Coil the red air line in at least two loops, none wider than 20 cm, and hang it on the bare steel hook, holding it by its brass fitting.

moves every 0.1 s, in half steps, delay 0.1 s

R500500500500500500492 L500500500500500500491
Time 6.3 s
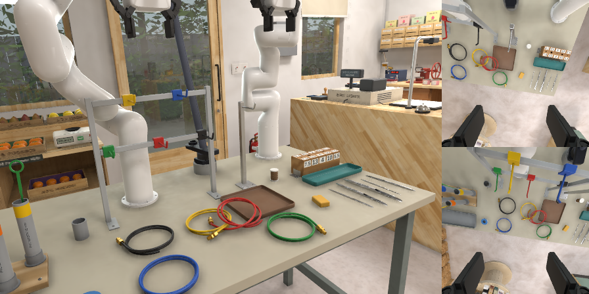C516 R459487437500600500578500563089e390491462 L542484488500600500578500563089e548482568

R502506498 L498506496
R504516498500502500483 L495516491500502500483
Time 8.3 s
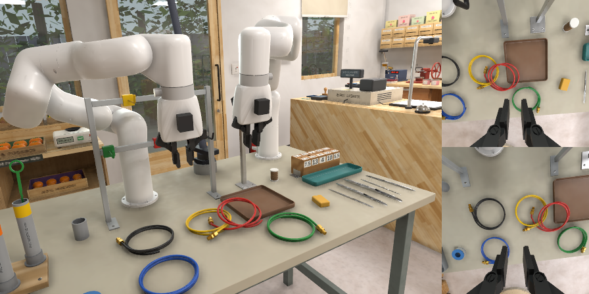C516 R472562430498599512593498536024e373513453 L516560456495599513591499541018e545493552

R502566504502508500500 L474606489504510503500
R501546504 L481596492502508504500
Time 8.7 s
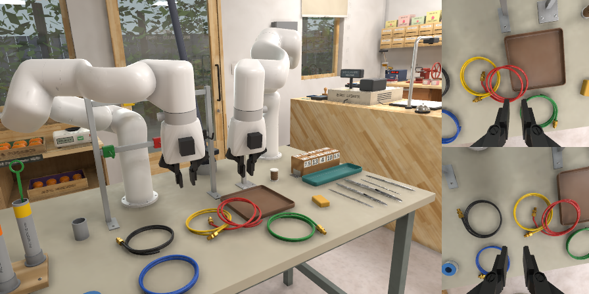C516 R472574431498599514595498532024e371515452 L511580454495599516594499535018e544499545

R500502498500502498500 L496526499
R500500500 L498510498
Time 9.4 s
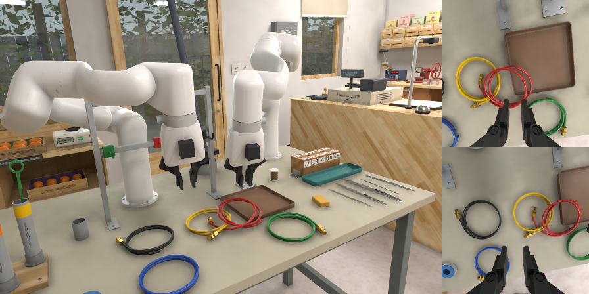C516 R472575431499599514595497531024e371516452 L510585454494599516595500533018e544502543

R495542511 L499522504
R494556517500504502500e492514499 L499530504500500500497
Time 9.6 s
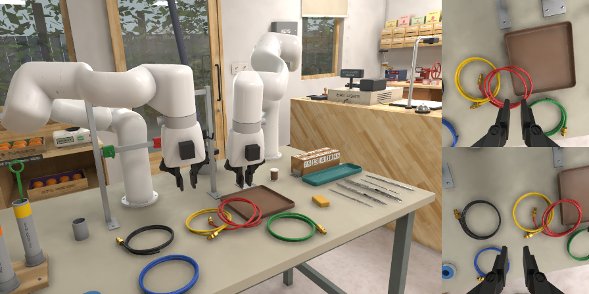C516 R472577432498599514595497531024e371516452 L510586454494599516595500533014e544502543

R491568525500504502500e488518502 L499536504
R492566531500506500500e486516504 L499540504
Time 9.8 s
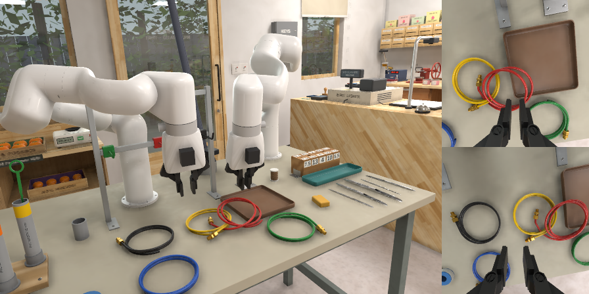C516 R472582433498599514595498530024e370517452 L510589454494599516595500533011e544502543

R490566536500506500500e487512508 L499540504
R489566536498506500500e487510508 L497540506
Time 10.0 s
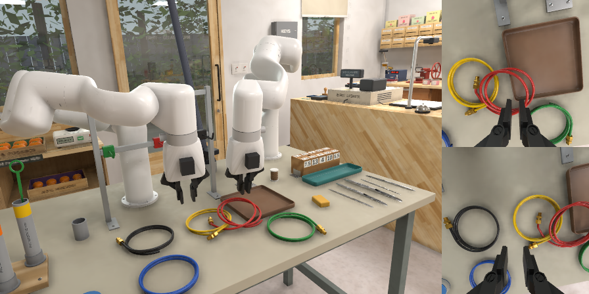C516 R471589436497599515596499528024e369518452 L510592454494599516595500533011e544503543

R488566534498506502500e491508505 L497536504
R488566532500506502500 L497534504500500500503
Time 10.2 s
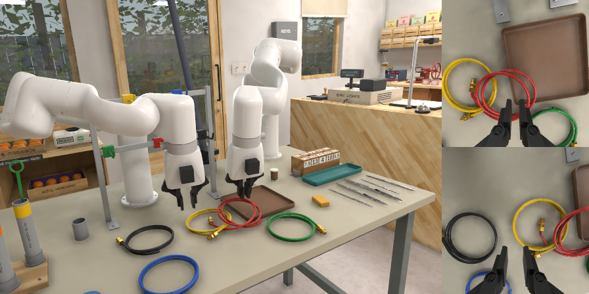C516 R470595439497599514596499526024e368519453 L510596455495598516595500533011e544503542

R491560523 L499534504
R494554519500502500500 L499532506
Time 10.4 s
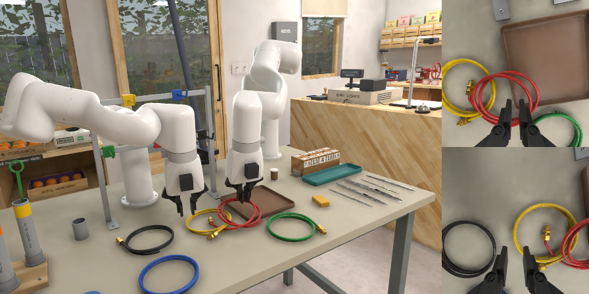C516 R469601442497599514597500524024e368520453 L509600455495598516595500533011e544504541

R497542510 L499530506
R499534508 L499524504500500500495
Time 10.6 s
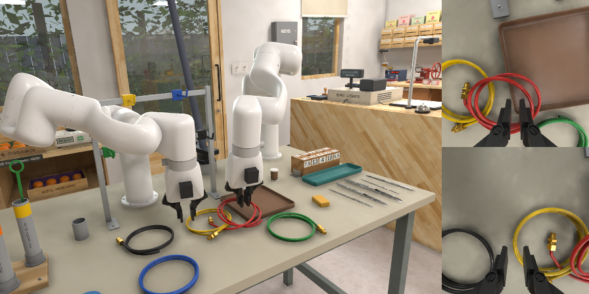C516 R468607444496599515597500523024e368520452 L509603456495598517595500533014e544505541

R500522502 L498520502e492502499
R500514502 L498514502
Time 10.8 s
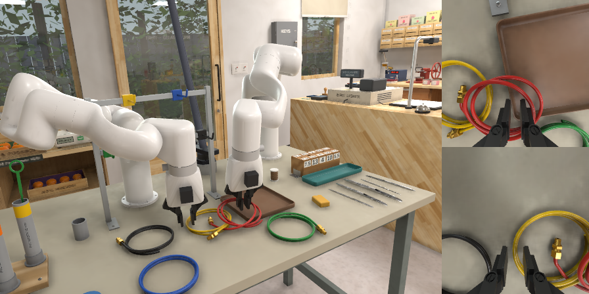C516 R468610445497599515597500523024e369520452 L509605456495598517595500533014e544505540

hold
R500502500
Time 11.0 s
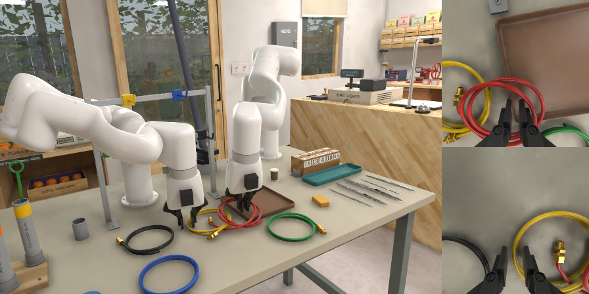C516 R468612445497599515597500523024e369520451 L509607457494598517595500532008e543506540

R500500500500502500500 L500500500
R500500500500502500476
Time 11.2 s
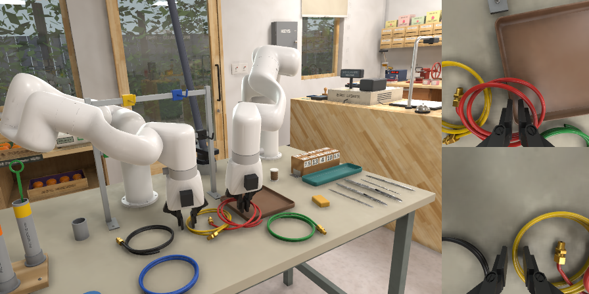C516 R468612445497599515597500523024e369520451 L509607457495598517595500533008e543506540

hold
hold
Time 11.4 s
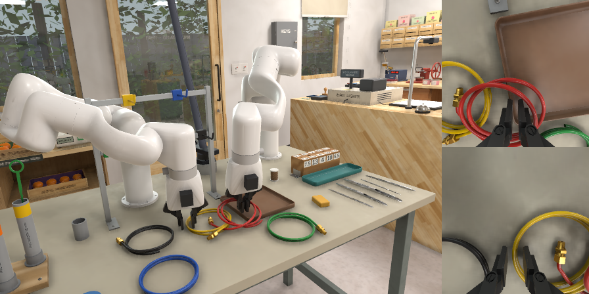C516 R468612445497599515597500522024e369520451 L509607457495598517595500533008e543506540

hold
hold
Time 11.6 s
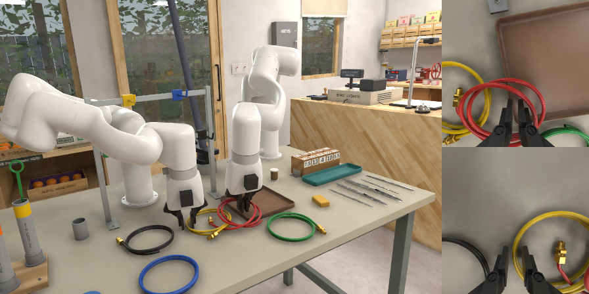C516 R468612445497599515597500522018e369520451 L509607457495598517595500533008e543506540

hold
hold
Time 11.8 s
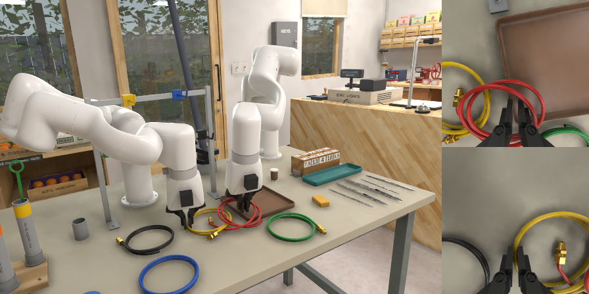C516 R468612445497599515597500522007e369520451 L509607457495598517595500533008e543506540

hold
hold
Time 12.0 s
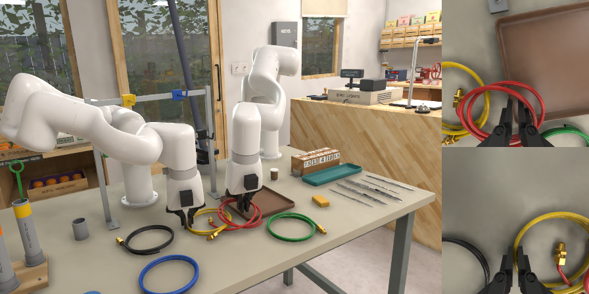C516 R468612445497599515597500522006e369520451 L509607457495598517595500533008e543506540

hold
hold
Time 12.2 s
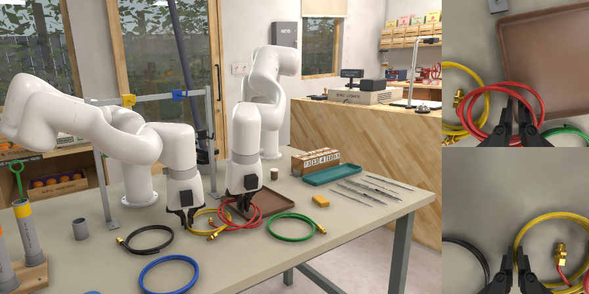C516 R468612445497599515597500523006e369520451 L509607457495598517595500533008e543506540

R500500500500502500500 L502500500
R498498500502506500500
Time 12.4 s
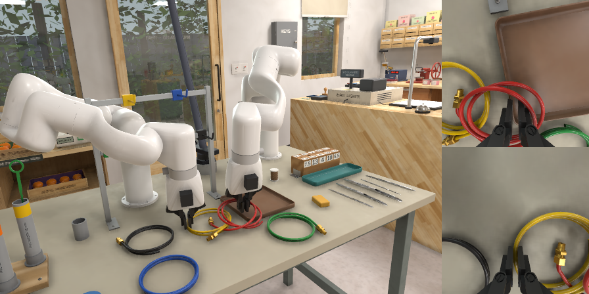C516 R468612445497599515597500522006e369520451 L509607457495598517595500533008e543506540

R496498499504510501500 L506502501
R494496499508516501500 L508502503
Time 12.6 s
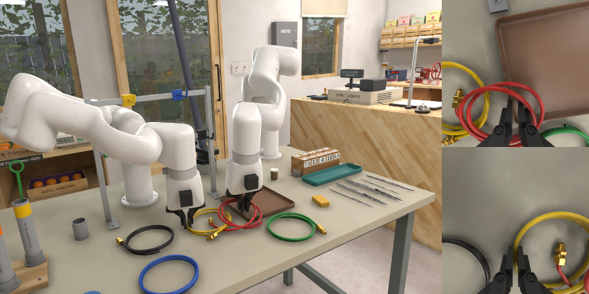C516 R468612445497599515598500520006e369520452 L509607457495598517595500533008e543506540

R494496499508520501500e491510505 L510502503
R492496499508524501500 L508502501
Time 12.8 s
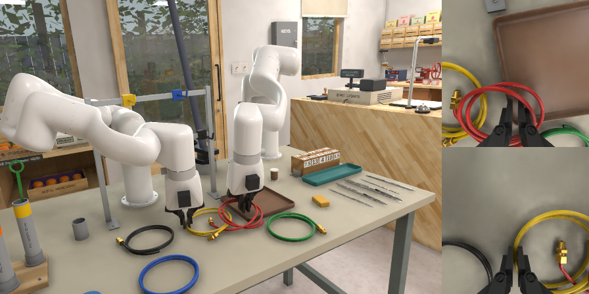C516 R467612445497598517599500517006e368520452 L510608457495598517595500533008e543505540

R494498499508524501500 L508502503
R492498499508526501500 L510504503
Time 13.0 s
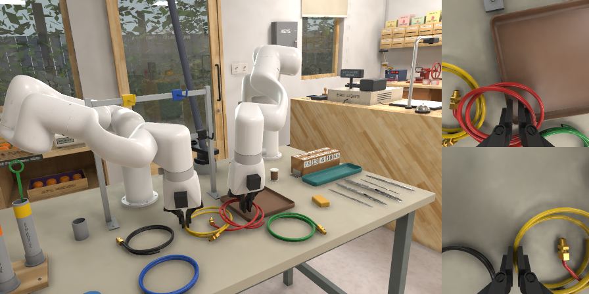C516 R466611445499598521600500507006e367521453 L511608457495598517595500533008e544505541

R494498499508528499500 L512504502
R492498499508532499500 L510506503
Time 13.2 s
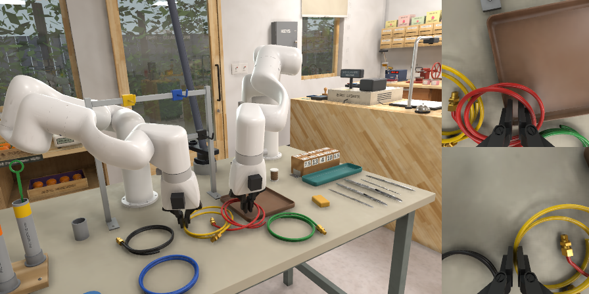C516 R466611445500597523600500498006e366522454 L512608457495598517595500533008e544505541

R494498501508534499500 L511508505
R494498501508536499500 L508506501
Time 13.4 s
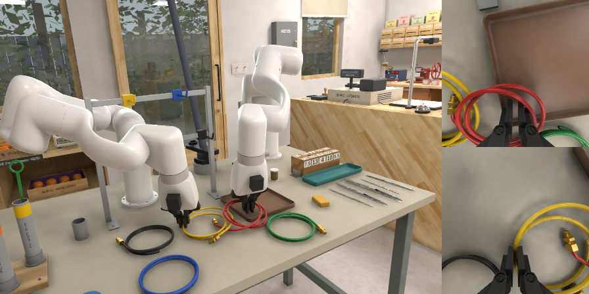C516 R465611445504597526599500487006e365522456 L513609458495598517595500533008e544505541

R496496501508536499500e481508525 L508504501
R496498499508534499500
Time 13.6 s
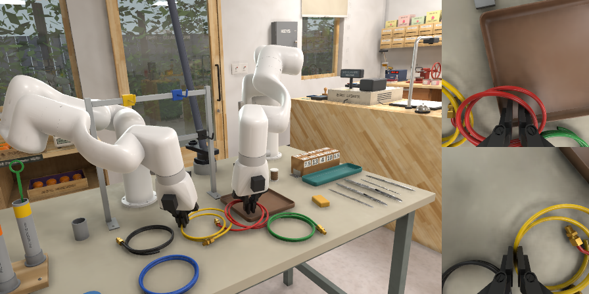C516 R465611445507596527597500475006e363522458 L514609458495598517595500533008e545505541

R498498500506526497500 L502502502
R498498500504518498500
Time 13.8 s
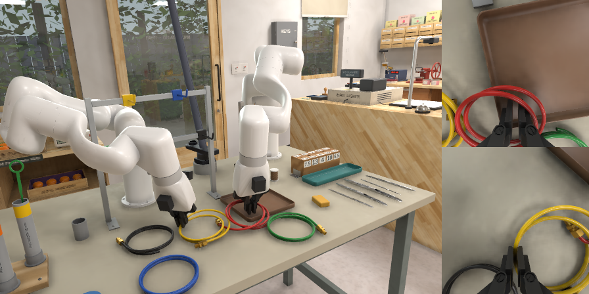C516 R464611445511595529594500465006e361523461 L514610458495598517595500533008e545505541

hold
R500500500 L500500500
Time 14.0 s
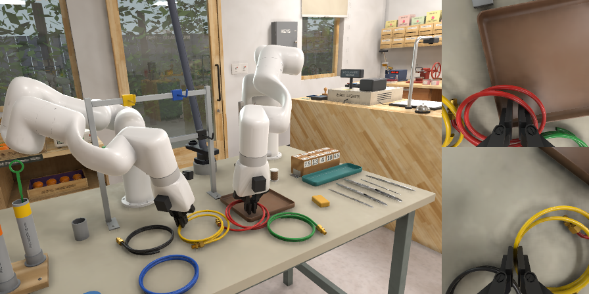C516 R464610445513595529591500460006e360523462 L514610458495598517595500533008e545505541

hold
hold
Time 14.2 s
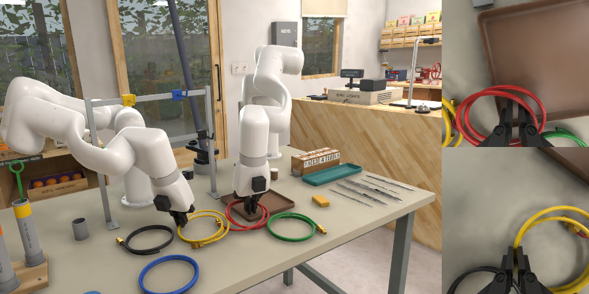C516 R464610445513595529591500459006e360523463 L514610458495598517595500533008e545505541

hold
R498498498
R498496496498500500500
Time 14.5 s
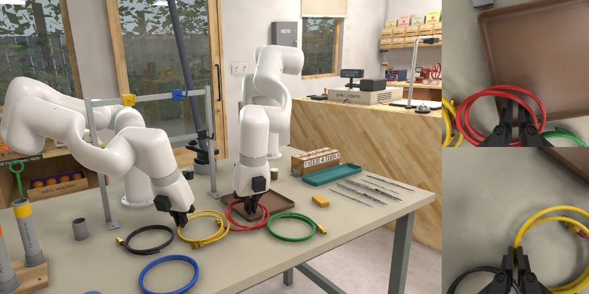C516 R464610445513595529591500460006e360523463 L514610458495598517595500533008e545505541

R495492495
R493488493496500502500
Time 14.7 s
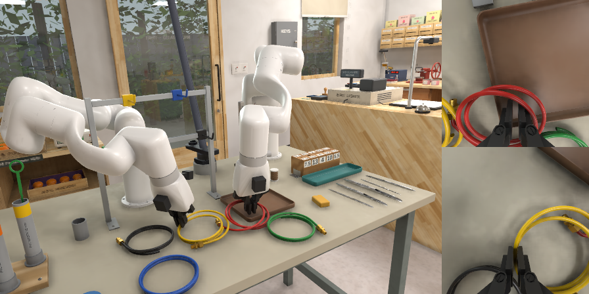C516 R464610445513595529591500459006e360523463 L514610458495598517595500533008e545505541

R489484489 L498498500
R486482488496498502500 L496494499
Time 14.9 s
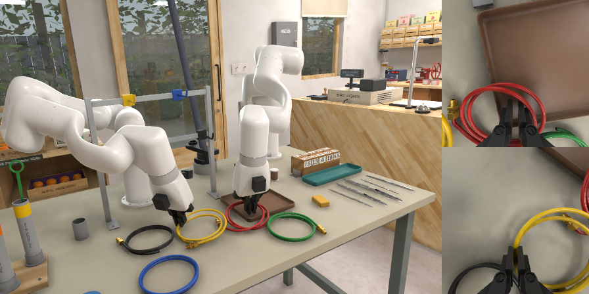C516 R463609444513595528591500459006e359522464 L514610458495598517595500533008e545505541

R484482482496494501500 L492484497
R481482478494490503500 L487474496498500500514
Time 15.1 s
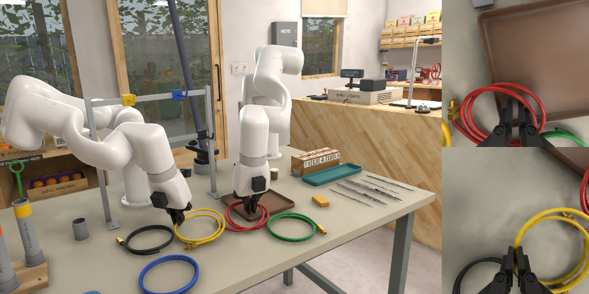C516 R462607443512596527592500460006e359522465 L514609458495598517595500533008e545505541

R477482475494484503500 L483462494
R474484473492480503500 L479454493498502500500
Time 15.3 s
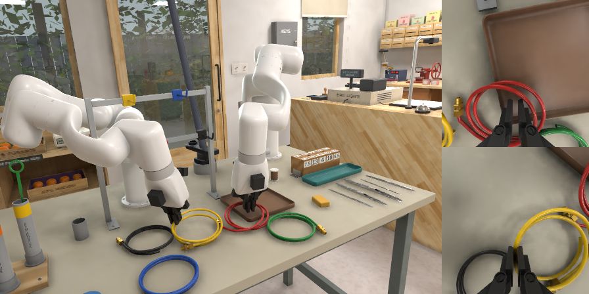C516 R460606441511596526593500463006e358521467 L513607457495598516595500533008e545504541

R474484471492476503500 L470452488498504498500
R474486471492474503500e496504502 L464454485496504499500
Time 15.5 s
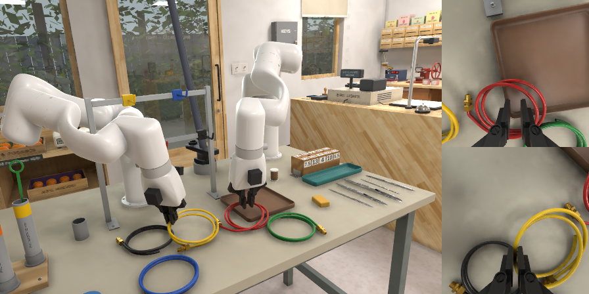C516 R458604439508597524595499469006e358521468 L511603457494599516595500532019e544503542

R474488469492472503500 L453470480498504498500
R472492467494470501500 L449482476498504498500
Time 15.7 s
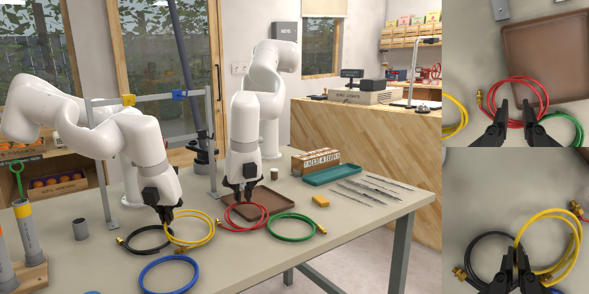C516 R455602436505597522597500477006e358521468 L508598455495599514595500531022e543503542

R471494465492468501500 L442498473498504498500
R470496470494468501500 L440506475
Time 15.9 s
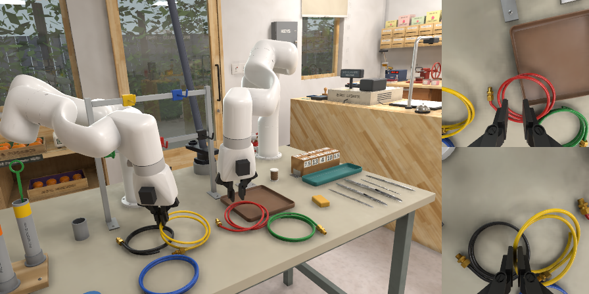C516 R452602433503598520599500487006e358521469 L503596453496599514596500530022e541505541

R474496471494472501500 L447512477498502500500
R477496475494476501500 L453514480498502500500
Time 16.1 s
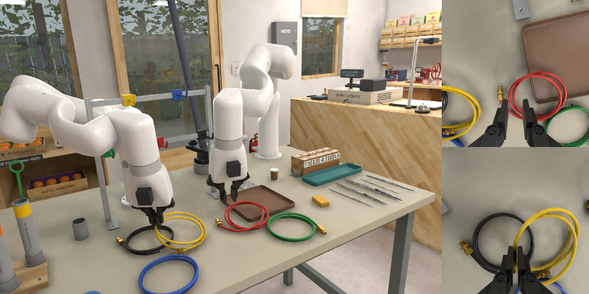C516 R450601430501598518600500498006e357521469 L497596451496599513596500529022e538509539

R484498482494482501500 L466512484498502500500
R488498487496488501500 L477508491498502500500
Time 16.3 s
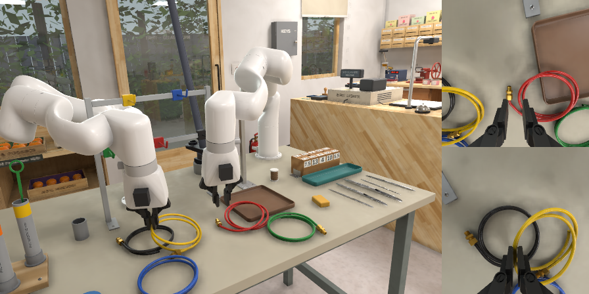C516 R447601427499599516600500506006e357522470 L492598449496599513596500528022e535513537

R495500495498494500500
L498500496
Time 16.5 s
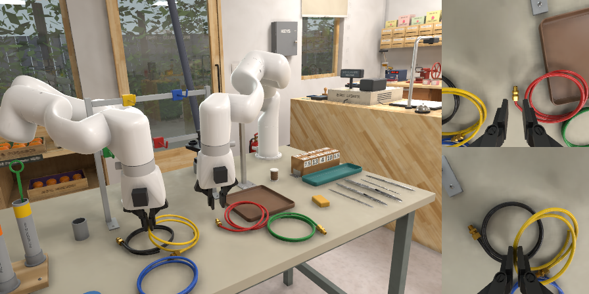C516 R446601426498599515599500511006e357522470 L490599448497599512596500527022e533515536

hold
hold
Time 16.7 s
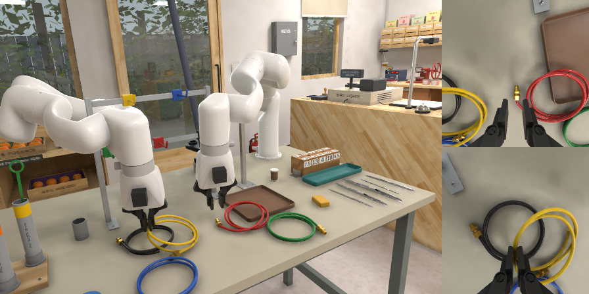C516 R446601425498599515599500512006e357522470 L489599447496599512596500527022e533515536

R500500500
L500504502498500498500
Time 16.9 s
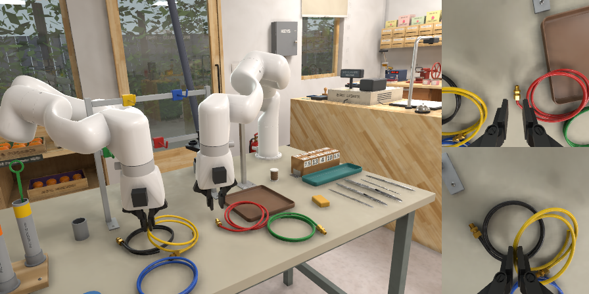C516 R446601425498599515599500512006e357522470 L489599447496599512596500527022e533515536

L500512502498498498500
L499524504496498499500
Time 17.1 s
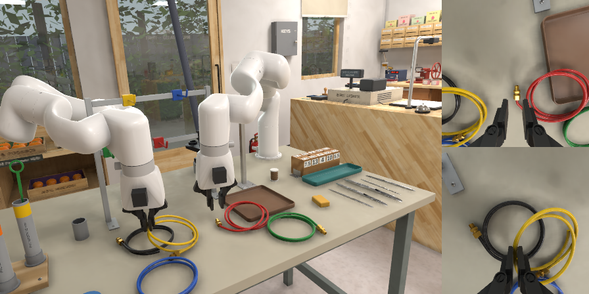C516 R446601425498599515599500512006e357522470 L489599447497599511596500527022e533515536

L499538506494496499500
L499542506492496497500
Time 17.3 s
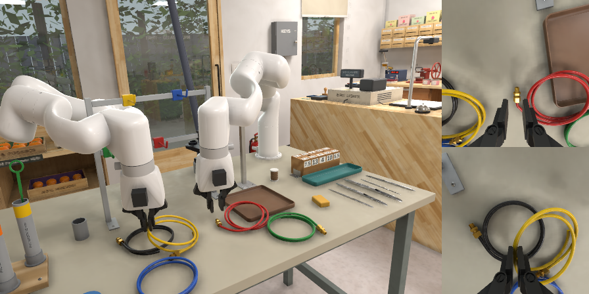C516 R446601425498599515599500512006e357522470 L489602448497599510596500528022e533515536

L501540504
L502534504496498499500
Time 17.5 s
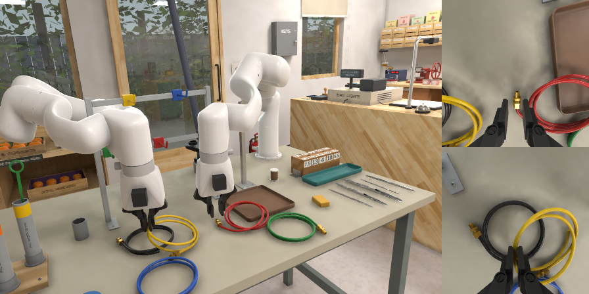C516 R446601425498599515599500512006e357522470 L489606448498600507596500530022e533514537

L502532502
L502526500
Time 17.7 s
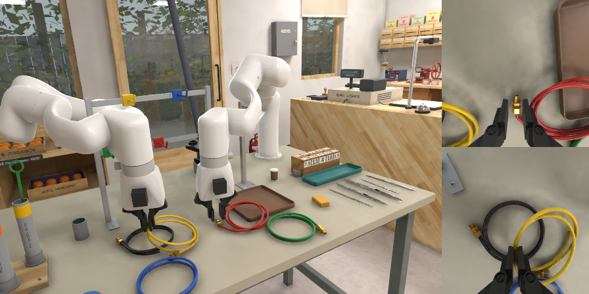C516 R446601425498599515599500512006e357522470 L489609449498600506595500530022e533514537

L502518498
L502510498
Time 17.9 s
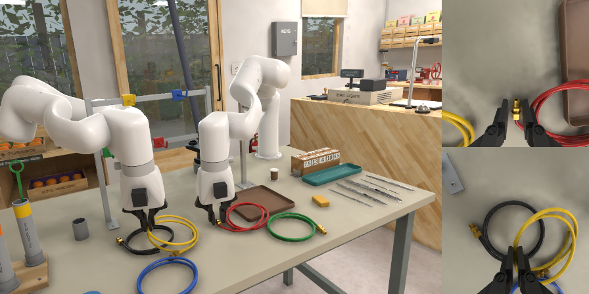C516 R446601425498599515599500512006e357522470 L489611449498600506595500530022e533515536

hold
hold
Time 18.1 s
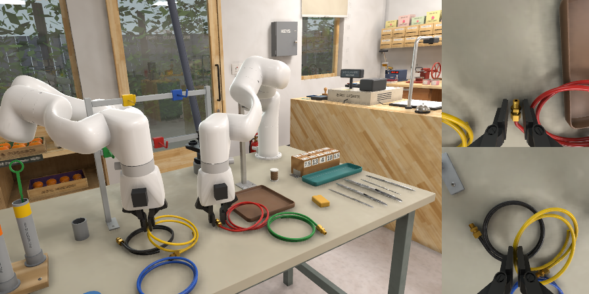C516 R446601425498599515599500512006e357522470 L490613448498600506595500530022e533515536

hold
L500500502500500500478
hold
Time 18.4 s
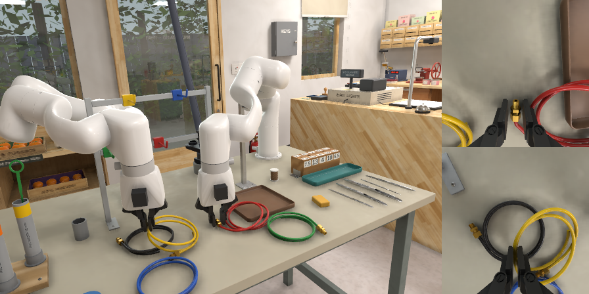C516 R446601425498599515599500512006e357522470 L490613448498600506595500530022e533515536

hold
hold
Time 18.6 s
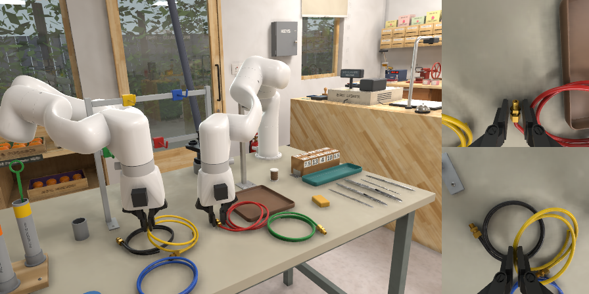C516 R446601425498599515599500512006e357522470 L490613449498600506595500530019e533515536

hold
hold
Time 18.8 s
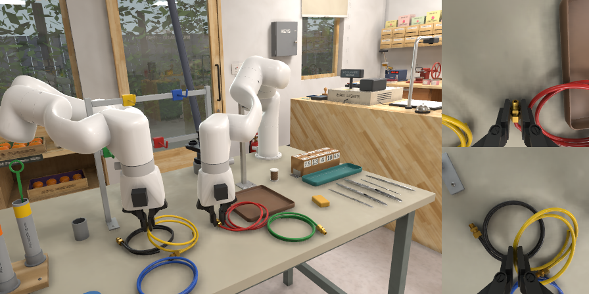C516 R446601425498599515599500512006e357522470 L490613449498600506595500530015e533515536

hold
hold
